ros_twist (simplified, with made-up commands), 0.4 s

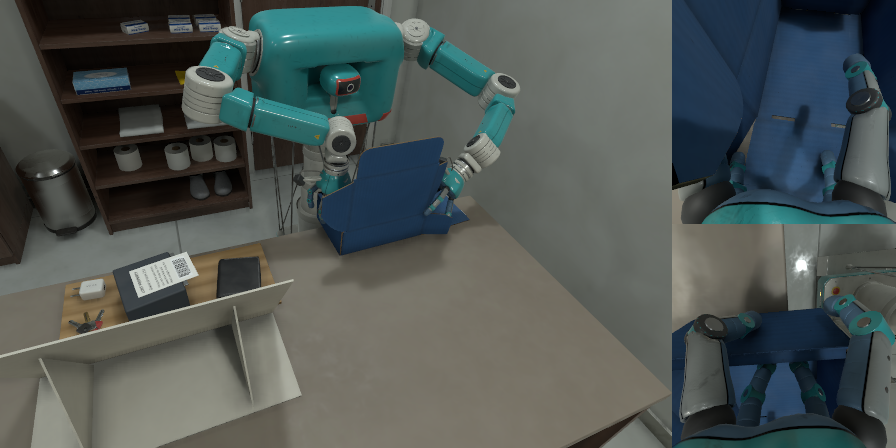R 448 -151 871, 0 -5 -100, -64 77 -4, 29, tips 0 -36 123, 54 0 123, 0 6 123, -10 0 124. L 516 77 873, 10 -78 -61, -63 -53 57, 126, tips 0 73 123, 65 0 123, 0 -76 122, -72 0 122. Base. Camera 1187 -490 1531, -68 33 -65, 39 92 6

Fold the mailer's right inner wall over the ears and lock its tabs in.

right_twist: {linear: {x: -0.004, y: -0.002, z: -0.002}, angular: {x: -0.01, y: 0.08, z: -0.10}}
right_gripper: {position: 0.027}
right_thumb: {thumb_x: 0.000, thumb_y: 0.000, thumb_z: 0.000}
right_index: {index_x: 0.000, index_y: 0.000, index_z: 0.000}
right_middle: {middle_x: 0.000, middle_y: 0.000, middle_z: 0.000}
right_ring: {ring_x: 0.000, ring_y: 0.000, ring_z: 0.000}
left_twist: {linear: {x: 0.000, y: 0.000, z: -0.001}, angular: {x: 0.00, y: 0.00, z: 0.00}}
left_gripper: {position: 0.126}
left_thumb: {thumb_x: 0.000, thumb_y: 0.000, thumb_z: 0.000}
left_index: {index_x: 0.000, index_y: 0.000, index_z: 0.000}
left_middle: {middle_x: 0.000, middle_y: 0.000, middle_z: 0.000}
left_ring: {ring_x: 0.000, ring_y: 0.000, ring_z: 0.000}
cmd_vel: {linear: {x: 0.000, y: 0.000}, angular: {z: 0.000}}
